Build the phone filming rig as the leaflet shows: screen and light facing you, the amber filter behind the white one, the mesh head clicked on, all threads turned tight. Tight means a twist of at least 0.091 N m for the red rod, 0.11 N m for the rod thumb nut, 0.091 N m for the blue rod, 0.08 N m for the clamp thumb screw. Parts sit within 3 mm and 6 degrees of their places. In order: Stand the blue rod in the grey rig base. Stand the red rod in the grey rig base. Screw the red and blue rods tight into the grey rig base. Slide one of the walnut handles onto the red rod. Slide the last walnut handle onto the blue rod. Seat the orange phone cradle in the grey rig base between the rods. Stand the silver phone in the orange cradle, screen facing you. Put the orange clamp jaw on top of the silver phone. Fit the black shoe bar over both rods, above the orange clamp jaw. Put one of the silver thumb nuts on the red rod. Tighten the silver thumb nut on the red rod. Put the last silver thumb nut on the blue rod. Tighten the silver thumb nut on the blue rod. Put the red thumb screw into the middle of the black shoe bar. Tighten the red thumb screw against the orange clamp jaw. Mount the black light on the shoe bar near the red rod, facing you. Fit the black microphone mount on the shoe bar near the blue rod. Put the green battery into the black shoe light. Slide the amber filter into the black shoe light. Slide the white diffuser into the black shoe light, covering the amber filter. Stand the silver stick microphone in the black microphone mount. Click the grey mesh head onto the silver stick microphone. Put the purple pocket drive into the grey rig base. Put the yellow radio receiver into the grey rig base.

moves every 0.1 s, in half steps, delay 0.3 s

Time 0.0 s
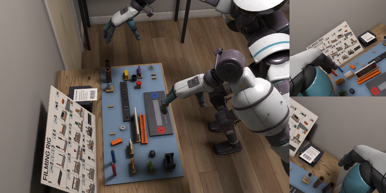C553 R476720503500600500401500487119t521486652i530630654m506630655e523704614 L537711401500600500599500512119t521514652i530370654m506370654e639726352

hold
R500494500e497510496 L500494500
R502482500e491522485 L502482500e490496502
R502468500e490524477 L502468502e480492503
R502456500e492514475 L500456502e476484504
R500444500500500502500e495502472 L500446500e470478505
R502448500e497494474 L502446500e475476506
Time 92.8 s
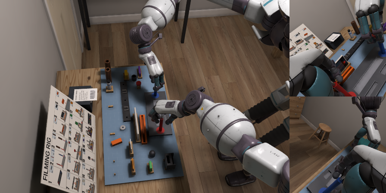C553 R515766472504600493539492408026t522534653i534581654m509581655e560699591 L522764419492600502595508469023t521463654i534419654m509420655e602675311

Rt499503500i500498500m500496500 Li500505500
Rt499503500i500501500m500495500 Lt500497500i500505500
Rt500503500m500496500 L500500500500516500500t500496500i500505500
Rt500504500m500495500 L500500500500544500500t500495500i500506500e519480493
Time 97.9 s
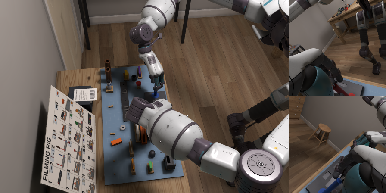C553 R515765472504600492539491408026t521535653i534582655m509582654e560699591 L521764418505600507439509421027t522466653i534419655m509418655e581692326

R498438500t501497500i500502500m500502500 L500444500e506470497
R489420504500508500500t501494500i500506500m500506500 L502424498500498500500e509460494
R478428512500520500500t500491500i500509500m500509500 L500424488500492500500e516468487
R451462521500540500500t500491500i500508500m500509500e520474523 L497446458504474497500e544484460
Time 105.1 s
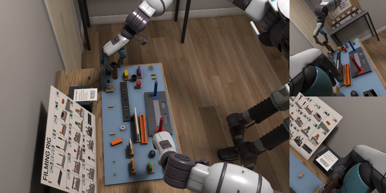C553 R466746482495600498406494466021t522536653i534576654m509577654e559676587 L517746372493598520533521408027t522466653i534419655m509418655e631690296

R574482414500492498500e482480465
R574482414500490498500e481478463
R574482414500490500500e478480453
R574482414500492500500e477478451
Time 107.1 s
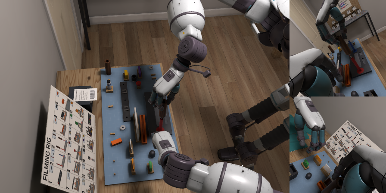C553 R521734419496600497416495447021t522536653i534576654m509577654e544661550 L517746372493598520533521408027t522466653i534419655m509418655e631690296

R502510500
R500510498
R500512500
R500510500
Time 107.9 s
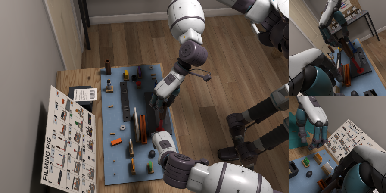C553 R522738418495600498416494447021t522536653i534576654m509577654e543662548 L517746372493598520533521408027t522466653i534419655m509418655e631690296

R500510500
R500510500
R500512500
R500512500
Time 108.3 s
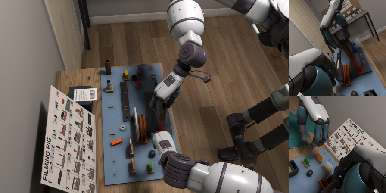C553 R522740418495600498416494447021t522536653i534576654m509577654e542663548 L517746372493598520533521408027t522466653i534419655m509418655e631690296

R500510500
R500510500e500498498
R500508500
hold
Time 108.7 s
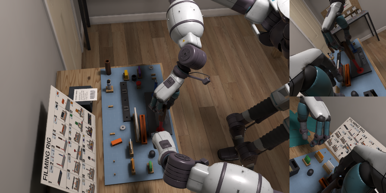C553 R522742418495600498416494447021t522536653i534576654m509577654e542665548 L517746372493598520533521408027t522466653i534419655m509418655e631690296

hold
hold
R500528500
R500558500
R500576500500498500500e487544494
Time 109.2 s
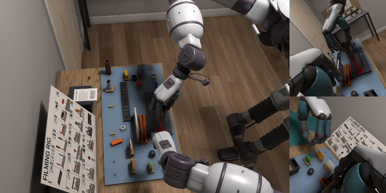C553 R522744418495600498416494447021t522536653i534576654m509577654e542665547 L517746372493598520533521408027t522466653i534419655m509418655e631690296

R500574500e488542492
R502564500e490534492
R502548500e492532491
R502534500e495524493
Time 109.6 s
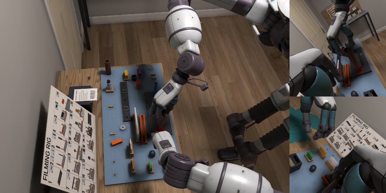C553 R522753418495600498416494446021t522536653i534576654m509577654e540671547 L517746372493598520533521408027t522466653i534419655m509418655e631690296

R502524500
R502514500
R502506500
hold
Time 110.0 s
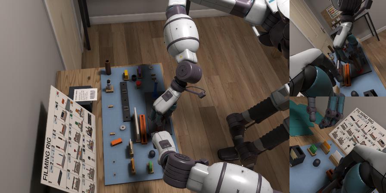C553 R522764418494600498416494446020t522536653i534576654m509577654e538677545 L517746372493598520533521408027t522466653i534419655m509418655e631690296

hold
Rt500506499i499497499m500497499
Rt500499500i500499500m500499500
Ri500501500m500501500
hold
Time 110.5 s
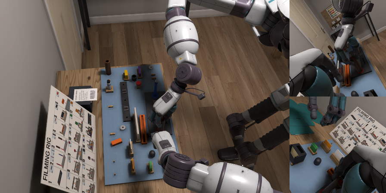C553 R522766418494600498416494446020t522536653i534576654m509578654e538678545 L517746372493598520533521408027t522466653i534419655m509418655e631690296

Rt501500500i500501500m500501500
R500498500t501499500i500502500m500501500
Rt501495500i500505500m500505500
Rt500491500i500510500m500510499
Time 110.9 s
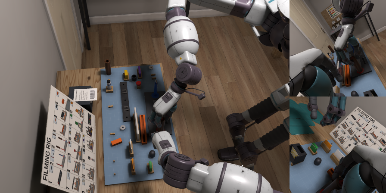C553 R522766418494600498416494446024t521534653i534577655m509579655e538678545 L517746372493598520533521408027t522466653i534419655m509418655e631690296

Ri500510500
Rt500497500m500505500
R500500500
Rt500501500
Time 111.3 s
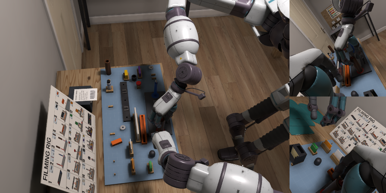C553 R522766418495600498416494446034t522530653i534583655m509585655e538678545 L517746372493598520533521408027t522466653i534419655m509418655e631690296

hold
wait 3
R500482500
R500450500
R495426507t500497500i500503500m500503500e513454518
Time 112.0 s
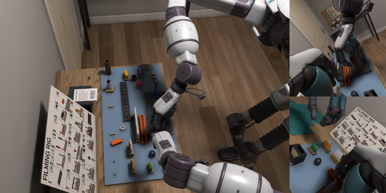C553 R522766418494600498416494446042t522527653i534589655m509590655e538678545 L517746372493598520533521408027t522466653i534419655m509418655e631690296

R485422521500502500500e519446529
R467442544500504500500m500502500e523464549
R444478573500506498500e526490568
R427504594500508498500e529512582
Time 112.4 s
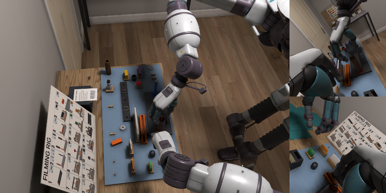C553 R521755419494600498416494446045t522526653i534591655m509591655e539673547 L517746372493598520533521408027t522466653i534419655m509418655e631690296

R422512601500508500500e531518584
R426512600500508500500e534512577
R428512598500508500500e533516569
R428510596500508500500e532518563
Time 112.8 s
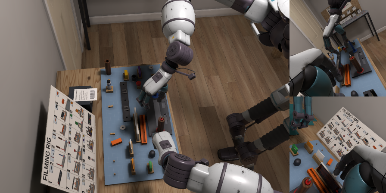C553 R507751438495600498413494451048t521524653i534592655m509592655e546671565 L517746372493598520533521408027t522466653i534419655m509418655e631690296

R424508597500508500500e533512559
R424514601500510500500e532518555
R426512600500510500500e531514549
R426508598500508500500e528512542
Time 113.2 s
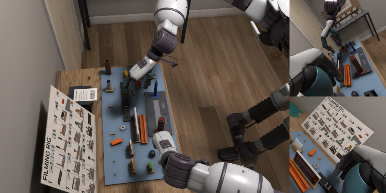C553 R494753456495600498411494455048t521524653i534592655m509592655e552673576 L517746372492598520533522408027t522466653i534419655m509418655e631689296

R426510598500508500500e525514536
R426512598500508500500e522512531
R426512598500508500500e519516527
R426510596500510502500e516516524
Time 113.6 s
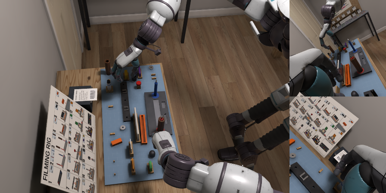C553 R478755477495600498408495461048t521524653i534592655m509592655e558676587 L517746372493598520533521408027t522466653i534419655m509418655e631690296

R430514596500510502500e511514516
R436508586500508502500e508506511
R449508570500506500500
R465504545
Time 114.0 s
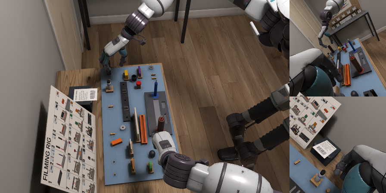C553 R462758498495600498406495467048t521524653i534592655m509592655e563679593 L517746372493598520533521408027t522466653i534419655m509418655e631690296

R483502519
hold
hold
hold
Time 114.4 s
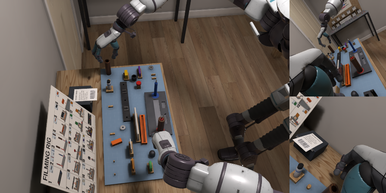C553 R453759511496600498405495470048t521524653i534592655m509592655e564681595 L517746372493598520533521408027t522466653i534419655m509418655e631690296

R502520500t500501500m500499500
R500540500t500505500i499498500m500498500
R500550500t500501500
R500544500t500502500e495512497
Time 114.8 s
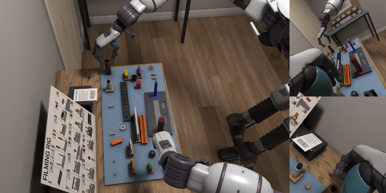C553 R453759510495600498405495470048t521524653i534592655m509592655e564681595 L517746372493598520533521408027t522466653i534419655m509418655e631690296

R500526500t500499500i500499500
hold
R502502498
Rt500501500i500499500m500498500
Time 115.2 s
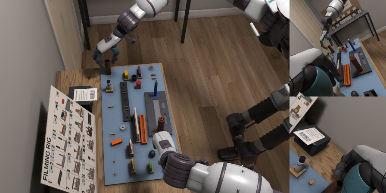C553 R453769511495600498405495470043t522527653i533590655m509590655e563685594 L517746372493598520533521408027t522466653i534419655m509418655e631690296

Rt500504500i500495500m500495500
Rm500495500
Rt500504500i500495500m500495500
Rt500504500i500495500m500495500
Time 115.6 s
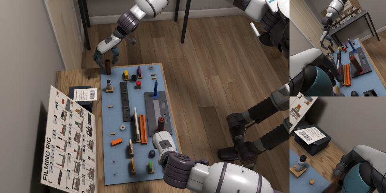C553 R453769510495600498405495470043t522526653i533589655m509589655e563685594 L517746372493598520533521408027t522466653i534419655m509418655e631690296

Ri500495500m500495500
Rt500504500i500495500m500495500
Rt500504500i500495500m500495500
Rt500504500i500495500m500495500
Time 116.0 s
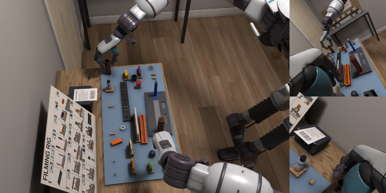C553 R453769510495600498405495470029t522532653i533582655m509582655e563685594 L517746372493598520533521408027t522466653i534419655m509418655e631690296

Rt499499500i500495500m500500499
Ri500495500
Rt500504499i500499499m500497499
Rt501510498i500499499m500495499
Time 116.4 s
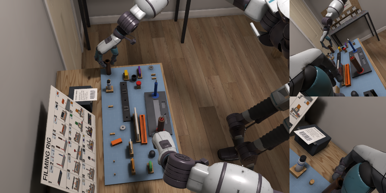C553 R453769510495600498405495470023t522534653i533577655m509578655e563685594 L517746372493598520533521408027t522466653i534419655m509418655e631690296

hold
Rt501509498i499498499
Ri499497499m500495498
Rt500509498
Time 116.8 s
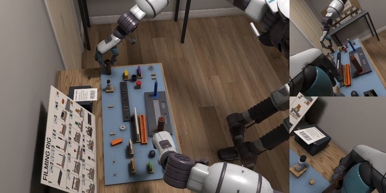C553 R453769510495600498405495470022t522535653i534576654m509578654e563685594 L517746372493598520533521408027t522466653i534419655m509418655e631690296

Ri500496499
hold
R500498500m499494498
R500488500t501510498
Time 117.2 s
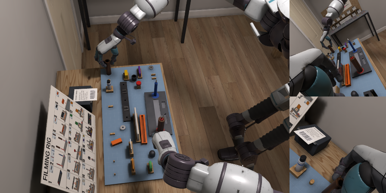C553 R453769510495600498405495470021t522535653i533576654m509578654e563685594 L517746372493598520533521408027t522466653i534419655m509418655e631690296

R500476500
R500468500
R506464497i499496499m500494498
R535460480t500511498
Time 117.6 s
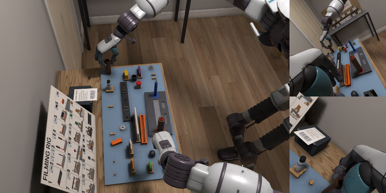C553 R453768510495600498405495470021t522535653i534575654m509577654e563684594 L517746372493598520533521408027t522466653i534419655m509418655e631690296

R566458458500498500500e522476519
R588454446500496500500e521472517
R595450441t500512497i499495499m500493498e519472513
R599450438500496500500e516474509
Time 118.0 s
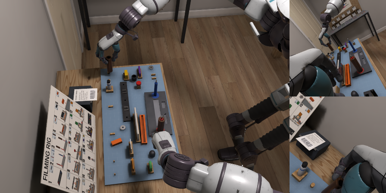C553 R457760507495600498405495470021t522535653i534576654m509577654e565682595 L517746372493598520533521408027t522466653i534419655m509418655e631690296

R599452438
R597452440502496498500t500511497i499495498m500493497
R597452438502496498500e503472495
R597452438500494498500e503468493
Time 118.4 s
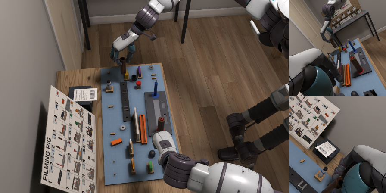C553 R477750495494600498406494467021t522536653i534576655m509578655e569677599 L517746372493598520533521408027t522466653i534419655m509418655e631690296

R599450438e500464488
R597452438499496496500
R591458441501496496500
R573480455502496498500
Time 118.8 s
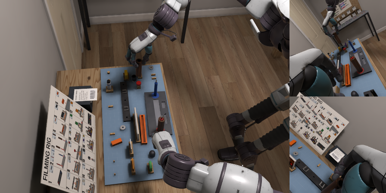C553 R498740482494600498407494465021t522535653i533575654m509577654e571671599 L517746372493598520533521408027t522466653i534419655m509418655e631690296

R549500469
R524508484e495490493
R507504495e500490498
Re500498500
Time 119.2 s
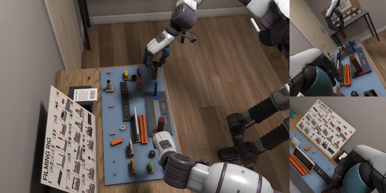C553 R515733472494600498408494462021t522535653i533575654m509577654e569666596 L517746372493598520533521408027t522466653i534419655m509418655e631690296

hold
hold
hold
R500504500502500500500
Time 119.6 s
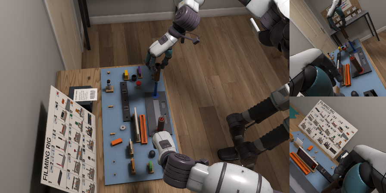C553 R517734470495600498408495462021t522535653i533575654m509577654e568665594 L517746372493598520533521408027t522466653i534419655m509418655e631690296

R500510500
R500512500502500500500
R500512500
R500510500
R500512500
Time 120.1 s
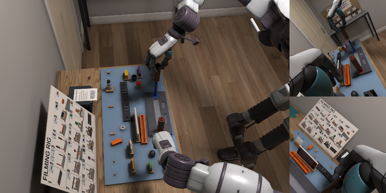C553 R517735470495600499408495462021t522535653i533575654m509577654e568665594 L517746372493598520533521408027t522466653i534419655m509418655e631690296

R500512500
R500512500
R500510500t499512497i500497499
R500512500
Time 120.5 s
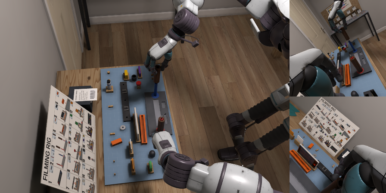C553 R517738470495600500408496462021t522535653i533575654m509577654e567666594 L517746372493598520533521408027t522466653i534419655m509418655e631690296

R500512500
R500512500
R500510500
R500510500
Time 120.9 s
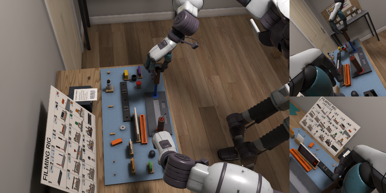C553 R517740470495600500408496462021t522535653i534575654m509577654e567667593 L517746372493598520533521408027t522466653i534419655m509418655e631690296

R500510500e500496500
R500510500
R500506500
hold
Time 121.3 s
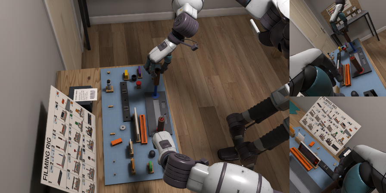C553 R517743470495600500408496462021t522535653i534575654m509577654e566669593 L517746372493598520533521408027t522466653i534419655m509418655e631690296

hold
hold
R500528500
R500558500
R500576500e485534497
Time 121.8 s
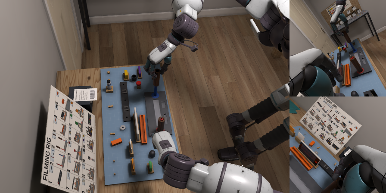C553 R517744470495600500408496462021t522535653i534575654m509577654e566668593 L517746372493598520533521408027t522466653i534419655m509418655e631690296

R498574500500498500500
R500562500
R502548500t500512497m499492497
R502532500
